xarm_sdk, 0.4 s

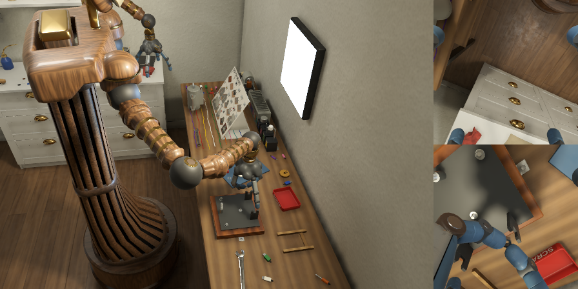R 553 -451 960, 1 1 -100, 100 3 1, 6, tips 0 -13 163, 116 0 177, 0 13 163, -119 0 176. L 330 528 1127, 0 0 -100, -49 -87 0, 195, tips 0 110 179, 110 0 179, 0 -110 179, -110 0 179. Base. Camera 18 -1461 2166, 27 72 -64, 94 -33 2
right.set_servo_cartesian([552.6, -450.7, 959.8, 179.6, -0.3, 91.5])
right.set_gripper_position(28)
right.move_thumb(0.0, -13.3, 162.7)
right.move_index(115.7, -0.1, 176.7)
right.move_middle(-0.2, 12.7, 162.5)
right.move_ring(-118.5, 0.3, 176.2)
left.set_servo_cartesian([329.6, 528.2, 1127.3, 179.8, -0.1, -29.0])
left.set_gripper_position(850)
left.move_thumb(0.0, 109.7, 178.8)
left.move_index(109.8, 0.0, 178.8)
left.move_middle(0.0, -109.8, 178.8)
left.move_ring(-109.8, 0.0, 178.8)
base.move(0.0, 0.0, 0.0)

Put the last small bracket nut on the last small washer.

right.set_servo_cartesian([511.1, -505.2, 935.8, 180.1, -0.2, 91.4])
right.set_gripper_position(0)
right.move_thumb(0.0, -9.6, 160.2)
right.move_index(115.5, -0.1, 176.9)
right.move_middle(0.6, 7.5, 158.6)
right.move_ring(-118.2, 0.3, 176.4)
left.set_servo_cartesian([329.5, 528.2, 1127.2, 179.8, 0.0, -29.0])
base.move(0.2, 0.0, 0.0)
